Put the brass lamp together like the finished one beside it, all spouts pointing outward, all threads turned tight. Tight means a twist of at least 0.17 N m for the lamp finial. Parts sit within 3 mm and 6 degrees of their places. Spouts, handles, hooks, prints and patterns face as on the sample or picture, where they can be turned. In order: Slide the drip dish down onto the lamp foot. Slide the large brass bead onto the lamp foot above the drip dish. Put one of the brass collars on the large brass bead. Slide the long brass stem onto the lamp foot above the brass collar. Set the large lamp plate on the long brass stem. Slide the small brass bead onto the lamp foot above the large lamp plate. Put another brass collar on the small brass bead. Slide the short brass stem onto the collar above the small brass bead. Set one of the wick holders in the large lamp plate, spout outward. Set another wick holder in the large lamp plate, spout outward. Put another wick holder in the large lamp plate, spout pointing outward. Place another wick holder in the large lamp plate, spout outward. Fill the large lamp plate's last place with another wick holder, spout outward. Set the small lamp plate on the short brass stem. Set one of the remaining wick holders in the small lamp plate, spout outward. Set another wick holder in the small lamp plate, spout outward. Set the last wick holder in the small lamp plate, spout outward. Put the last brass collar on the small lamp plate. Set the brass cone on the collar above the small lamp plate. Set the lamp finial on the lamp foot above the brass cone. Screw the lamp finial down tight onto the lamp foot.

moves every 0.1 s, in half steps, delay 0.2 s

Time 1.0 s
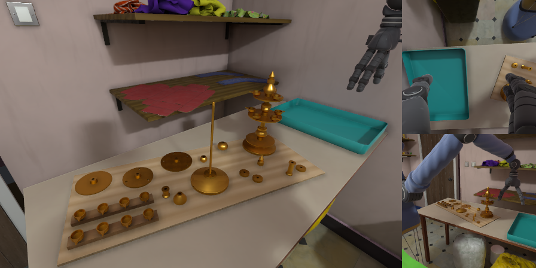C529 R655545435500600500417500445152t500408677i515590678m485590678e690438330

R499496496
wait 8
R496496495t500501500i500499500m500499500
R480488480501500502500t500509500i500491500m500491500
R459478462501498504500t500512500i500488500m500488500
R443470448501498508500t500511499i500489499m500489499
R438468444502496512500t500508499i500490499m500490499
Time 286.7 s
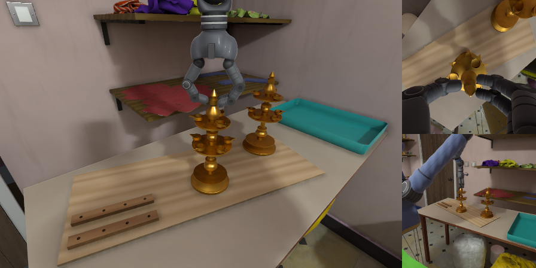C529 R511548378504600500600496501026t500475659i515523660m485524660e611424355

R499496496499402503500
R501498496501404502500
R501498496499404503500e498484484
R501498496498402501500
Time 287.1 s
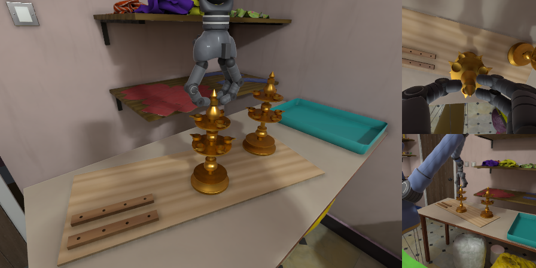C529 R511548378501600502573498568026t500475659i515523660m485524660e612420350

R501496496498402501500
R501498497498402501500
R501498497498416501500e491486480
R501498496500452500500
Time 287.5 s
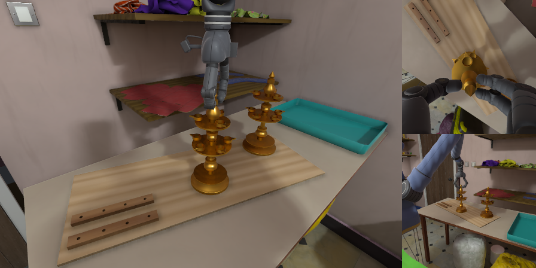C529 R512548378500600500507500600026t500475659i515523660m485524660e611416345

hold
R499496498
hold
Rt500505500i500495500m500495500
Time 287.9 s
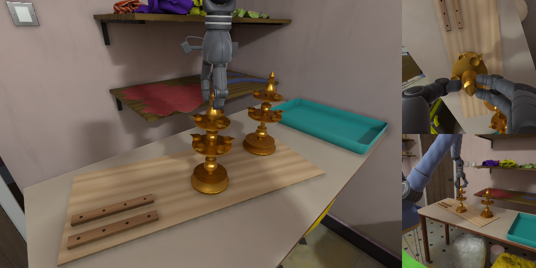C529 R512548378500600500485500599026t500475659i515523660m485524660e610414343

hold
Ri500495500m500495500
Rt500498500i500495500m500495500
Ri500495500m500495500
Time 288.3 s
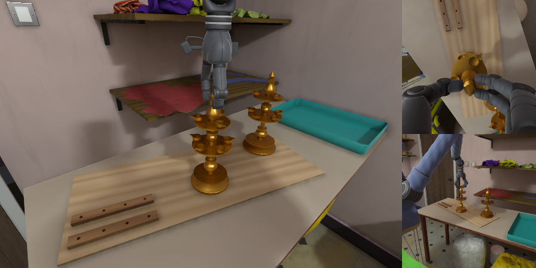C529 R512548378500600500486500599017t500479659i515519660m485519660e610414343

Ri500495500m500495500
Ri500500499m500495500
Rt500502499i500498499m500499499
Rt500510496i500493496m500494496
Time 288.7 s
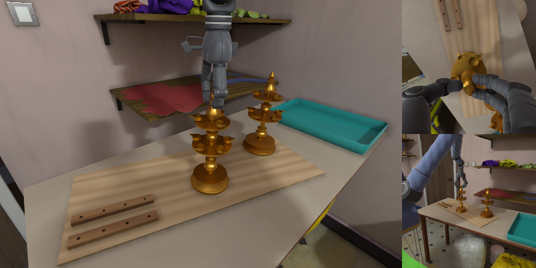C529 R512548378500600500486500599016t500477659i515516660m485514661e610414343

Rt500516492i500487493m500489493
Rt500518489i500484491m500485491
Rt500517490
R499494496500512500500t500517490i500483491m500485492e508516523
R498494494500548500500e529558570
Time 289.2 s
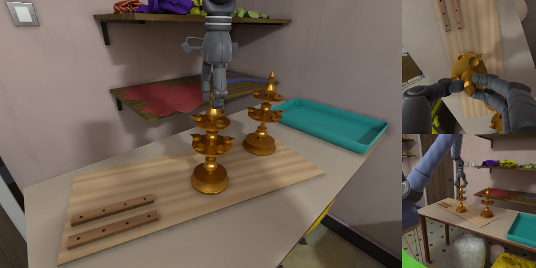C529 R512549378500600500486500599010t500481657i515514660m485513659e610414343

R499494496498582501500e536580589
R499494498498596501500m500484491
R497494497500598500500
R497494497500598500500
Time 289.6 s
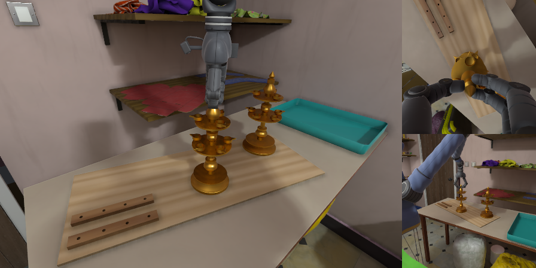C529 R512549378499600500528500596009t500481658i515513660m485512660e616426356

R499494498498598501500
R499494498498598501500e505524521
R499494498498598501500
R499494498500598500500
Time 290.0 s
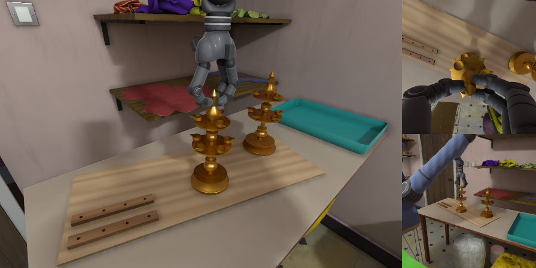C529 R511549378500600500586500552009t500481658i515513660m485512660e617431361

R500494500501596502500e507522519
R500494500501596502500
R500494500501598502500e507522519
R502494499499598503500
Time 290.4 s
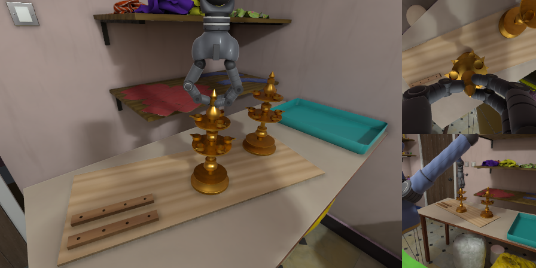C529 R511549378500600501598500480009t500481658i515513660m485512660e617435365

R502494499501596502500e509522518
R502494499501596502500
R501494497501596502500e505520515
R502494499501596502500
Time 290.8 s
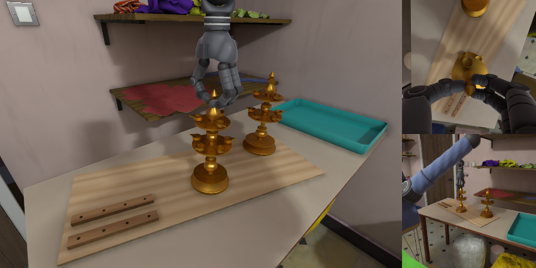C529 R511549379501600500559500419009t500481658i515513660m485513660e618440368

R503494497500598500500e505518513
R503494497500598500500
R503494497502596499500
R503494497503596501500e504518511
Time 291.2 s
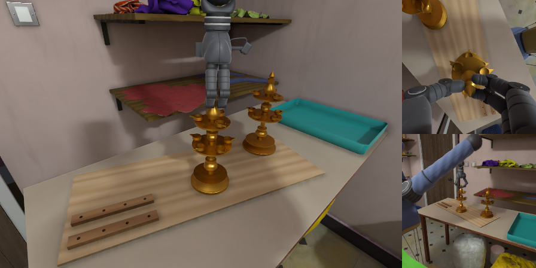C529 R512549379501600499489499401009t500482658i515513660m485513660e619444371

R502494495503598501500
R502494495500598500500e501516510
R502494495500594500500
R502494495502592499500e501514510
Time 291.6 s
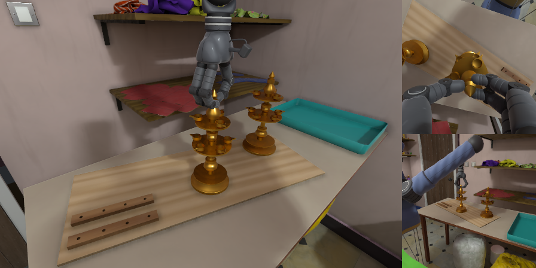C529 R512549379500600500425500434009t500482658i515513660m485513660e620447373

R501494496502590499500e498492494
R501494496500590500500e498482488
R501494496500590500500
R501494496500592500500e498510507
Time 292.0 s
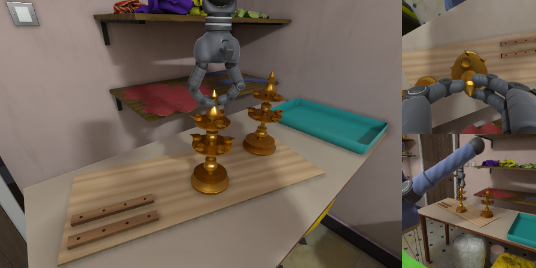C529 R512549379500600500400500498009t500482658i515513660m485513660e620447373

R501494496499592498500
R498494494500592500500
R499494496500580500500e499514509
R501494496499546498500
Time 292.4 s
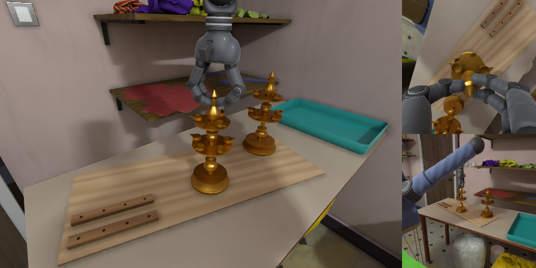C529 R512549378500600499422500563009t500481658i515513660m485512660e621450375

hold
hold
hold
hold
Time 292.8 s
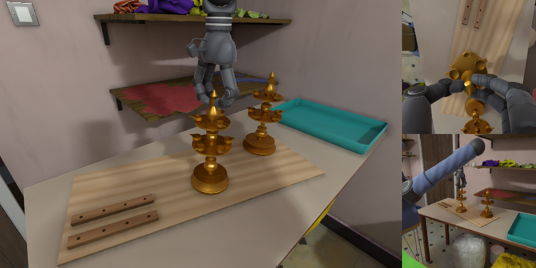C529 R512549378500600500444500583009t500481658i515513660m485512660e620450375

Rt500511494i500489494m500490494
Rt500503499i500497499m500497499
Rt500499500i500501500m500501500
Rt500498500i500502500m500502500
Rt500497499i500503499m500503499
Rt500495499i500506499m500506499
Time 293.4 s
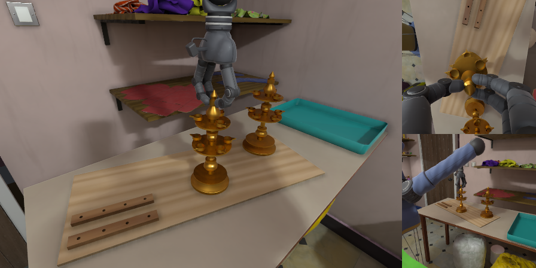C529 R512548378500600499444500583013t500479659i515516661m485515661e620450375

Rt500493500i500509499m500510499
Rt500497501m500509500
Rt500500501i500503500m500504500
hold
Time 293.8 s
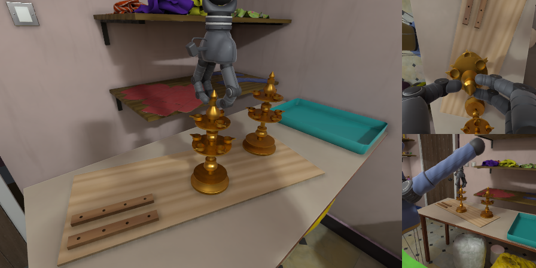C529 R512548378500600499444501583027t500473658i515523660m485523660e620450375

R499498496500488500500
R499498496500452500500
R499496498502418499500e502490493
R499496498502406499500
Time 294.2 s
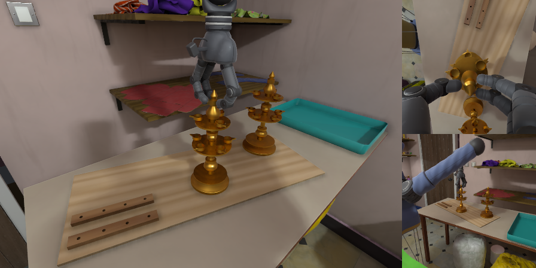C529 R512549378500600499431501572027t500475659i515524660m485524660e620450375

R501496497500404500500e501486491
R502498499500404500500
R499496498500404500500e501488491
R499498498500404500500
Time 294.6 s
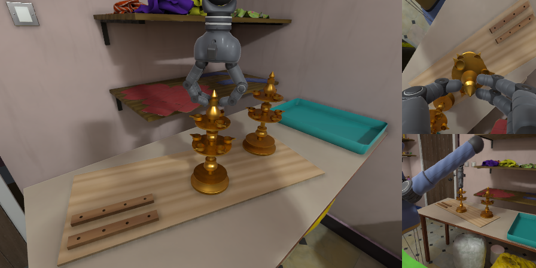C529 R512548378500600500400500508027t500475659i515524660m485524660e620446373

R497496499500404500500e499486490
R499496498502404499500
R499496496502404499500e497484491
R499498498500406500500
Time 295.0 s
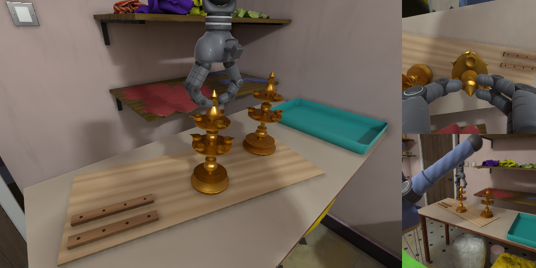C529 R512548379500600500421500439027t500475659i515524660m485524660e619442370

R497498499500406500500e498486488
R497498499500404500500
R499496496502404499500
R499496496502404499500e496482489
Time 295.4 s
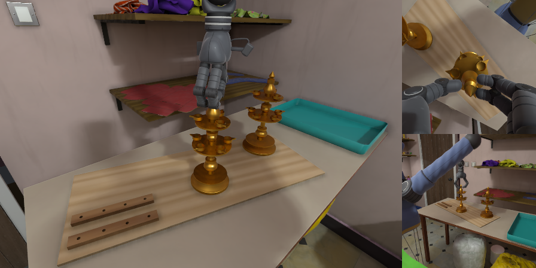C529 R512549379500600500490500401027t500475659i515524660m485524660e618439367

R499498496500404500500
R499496496500404500500e495484487
R499498496500404500500
R497496497500404500500e495482485
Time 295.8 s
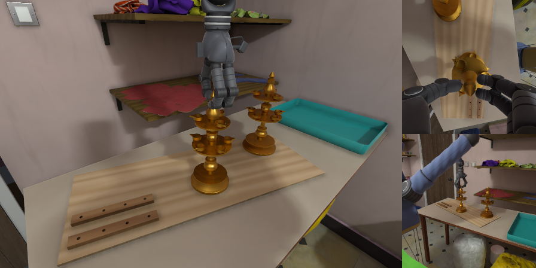C529 R512549379500600500551500414027t500475659i515524660m485524660e617434364

R499498496500404500500
R499496496502404499500
R501496496500404500500e496482482
R498496494500404500500
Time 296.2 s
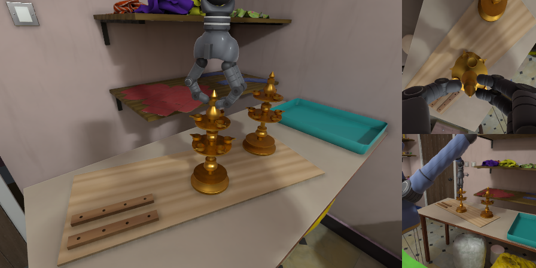C529 R511549379500600500596500471027t500475659i515524660m485524660e616430360

R499496496500406500500
R499496496500406500500e496482482
R501498496500404500500
R501498496500404500500
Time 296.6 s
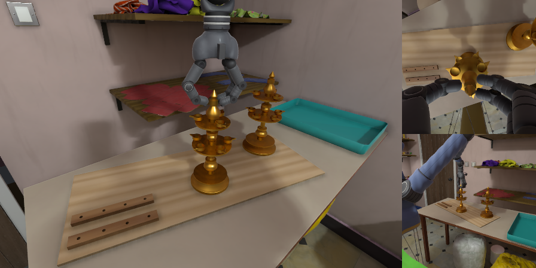C529 R511548379500600500591500542027t500475659i515524660m485524660e614425355

R501498496500404500500e495482480
R502498495500404500500
R501496496500404500500e492480477
R501496497500406500500
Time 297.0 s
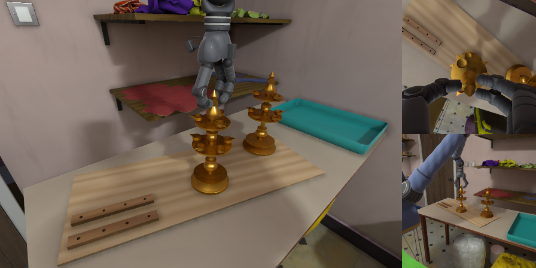C529 R511549378500600500539500592027t500475659i515524660m485524660e613421350

R501498496500434500500
R501496496501472502500
hold
hold
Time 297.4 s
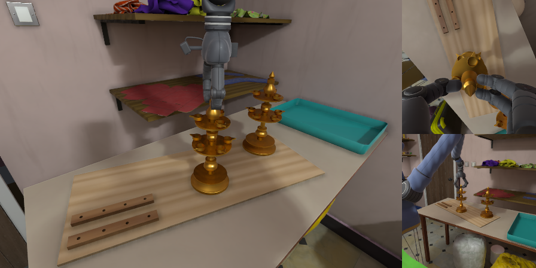C529 R512548378499600500491500600027t500475659i515524660m485524660e612418347

R499498498t500503500i500499500m500499500
Rt500506500i500495500m500495500
Rt500506500
Ri500495500m500495500
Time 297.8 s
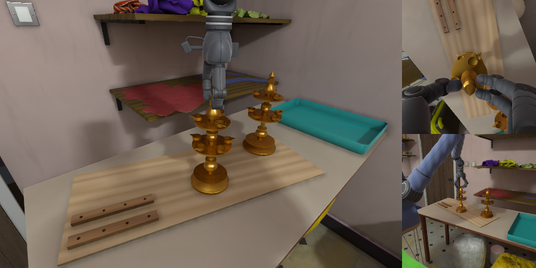C529 R512548378499600500492500600023t500477659i515522660m485523660e612418347

Rt500498499i500495500m500495500
Rt500497499i500495500m500495500
Ri500500501m500495500
Ri500501500m500495500
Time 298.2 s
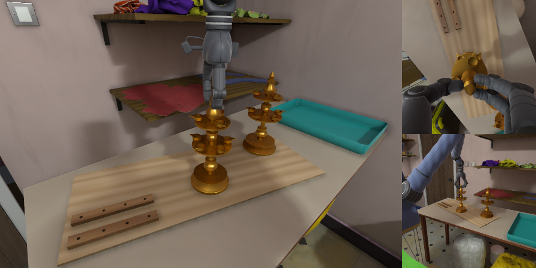C529 R512548378499600500492500600017t500478659i515517660m485517660e612418347

Rt500502500i500499500m500499500
Rt500509497i500493497m500495497
Rt500512494i500490495m500493495
R496498495500528500500t500510495e510532539
R496496495500568500500t500511495i500489495m500492496e529580587
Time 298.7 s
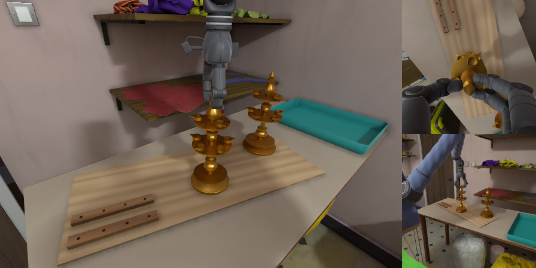C529 R512549378499600500492500600013t500480658i515516660m485514660e612418347

R497496499500592500500t500512493i500487493m500489494e529588587
R497496499500598500500t500514492i500486492m500487493
R497494497500598500500t500517489i500485491m500486492
R497494497500598500500t500517490
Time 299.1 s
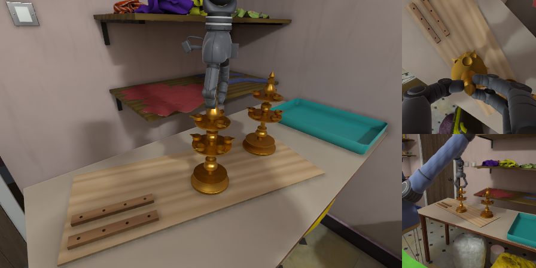C529 R512549378499600500542500591011t500480658i515515660m485513659e617432361

R497494499500596500500t500518490i500483491m500484492e501522521
R498494501498596501500
R498496501499596503500e504522518
R498496501501592502500e505512507
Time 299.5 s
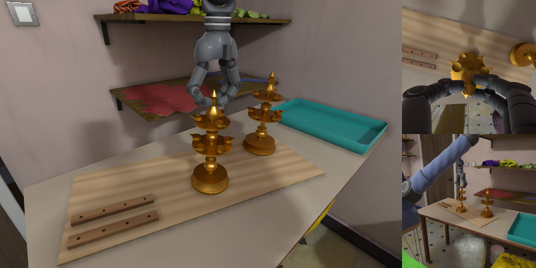C529 R511549378500600500592499539011t500481658i515515660m485513660e618436366

R500496500501590502500e501506504
R500496500501592502500
R501496502501594502500e506520517
R501496502501596502500
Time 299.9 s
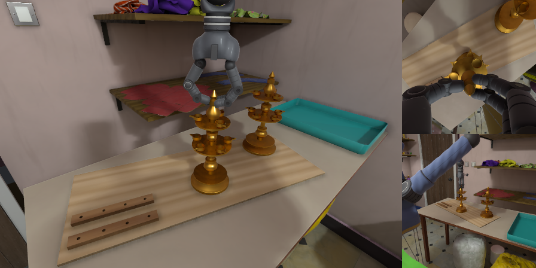C529 R511549378500600500595500470011t500481658i515515661m485513660e618438367

R503496501501598502500e505522515
R503496501501598502500
R502496499501596502500e505520513
R504496499502596499500
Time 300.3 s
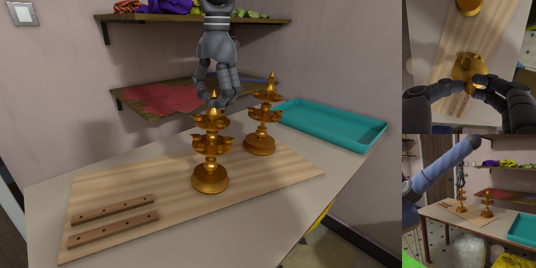C529 R511549379500600500551500414011t500481658i515515661m485514660e619442370

R504496499502596499500
R504496499503596501500e507518513
R503496497503596501500i500483489
R503496497500598500500e502518512
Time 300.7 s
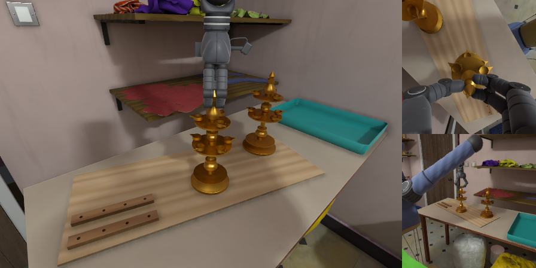C529 R512549379500600500471500404011t500481658i515515661m485514660e619446372

R503496497500598500500
R502496495502594499500e499508504
R502496495501590497500e496482489
R502496495501590497500e497486491
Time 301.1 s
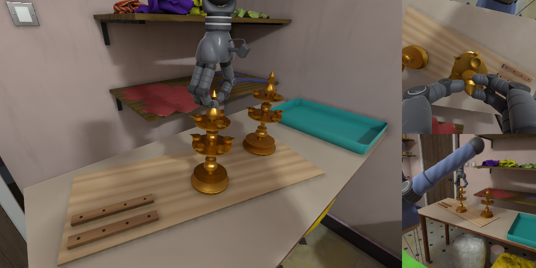C529 R512549379499600499419499441011t500481658i515515661m485514660e620449374

R500494494502592499500
R500494494500594500500e501514510
R500494494500592500500
R500494494500590500500e499504503
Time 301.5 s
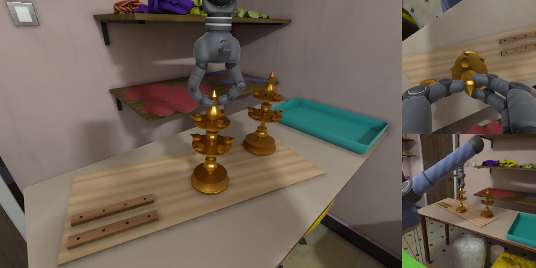C529 R512549379500600500400500506010t500482658i515515660m485512660e620448374

R498494494500588500500e499484490
R498494494500588500500e497488492
R498494494500572500500
R499494496500536500500
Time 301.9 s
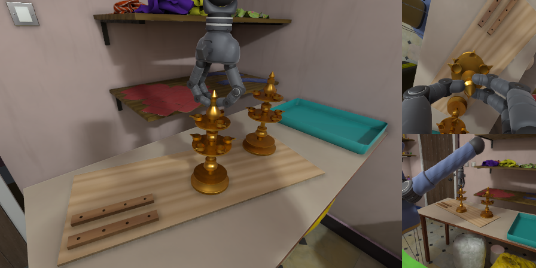C529 R512549378500600500427500568010t500482658i515515661m485512660e620447373

hold
Rt500516491m500487492
Rt500513493i500486491m500489493
Rt500507497i500492496m500494497
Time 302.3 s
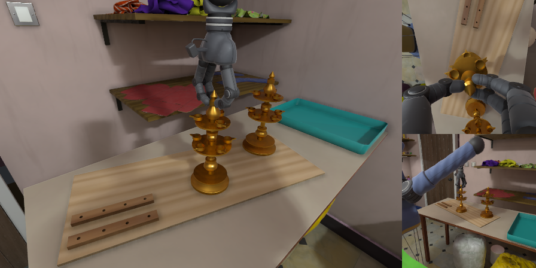C529 R512549378499600500445500584010t500482658i515515661m485512660e620448374

Rt500501500i500499500m500499500
Rt500499500i500501500m500501500
Rt500498500i500502500m500502500
Rt500497499i500503499m500503499
R499498496t500493500i500508499m500510499
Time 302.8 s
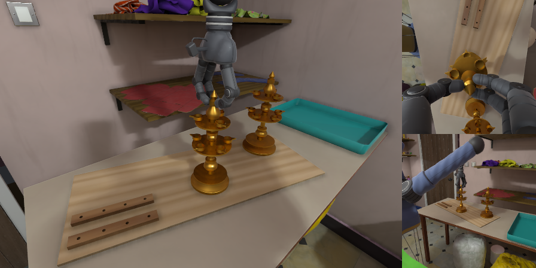C529 R512549378499600500445500584014t500479659i515517661m485514661e620448374

Rt500494500i500508499m500511499
Rt500498500i500505499
Rt500501500i500501500m500503500
Rm500499500
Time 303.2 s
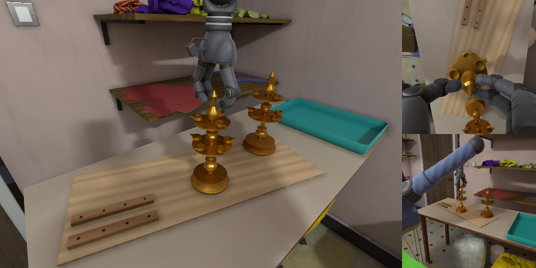C529 R512549378499600500445500584028t500473658i515524660m485524660e620448374

R501498497500482500500
R501498497500444500500e498494494
R500498500502414499500
R499498498502404499500e497488491
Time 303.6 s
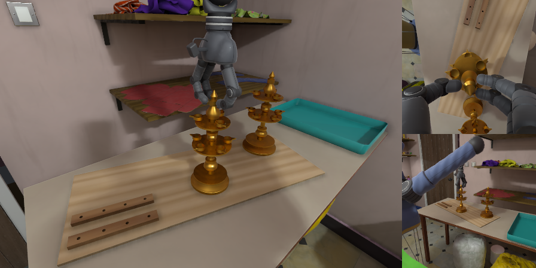C529 R512549378499600499430500571026t500475658i515524660m485524660e620447373

R501498497499404498500
R501498497499404498500e497486491
R499498498500404500500
R499496498500404500500e499486490
